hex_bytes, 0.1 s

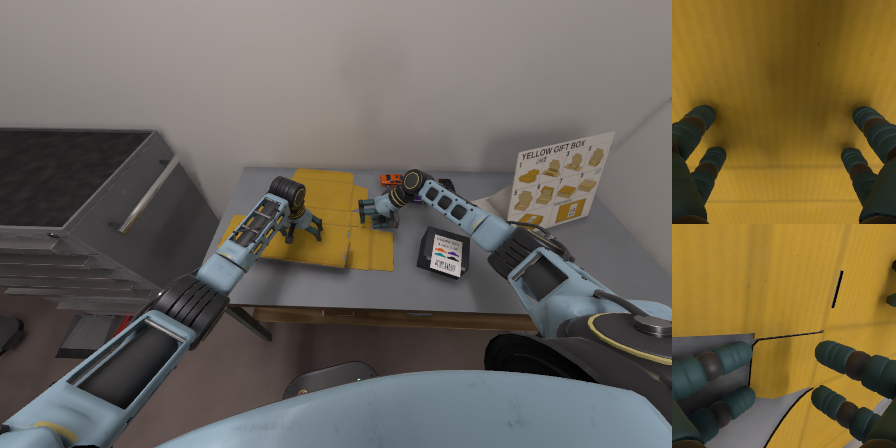R 101 610 470, -58 82 2, -82 -58 -4, 38, tips 19 -27 112, 19 27 112, -19 27 112, -19 -29 113. L -111 604 426, 3 98 18, -99 0 16, 100, tips 19 58 130, 19 -58 130, -19 -55 131, -19 56 131. Base. Head -12 53. Camera 623, 0 80 60, 100 0 0

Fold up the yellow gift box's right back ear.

7FD80C7F380E742780A938008057F08008008008008008008008008008008008008008008003CB8017F3808800800800800800800800800800800800800800800
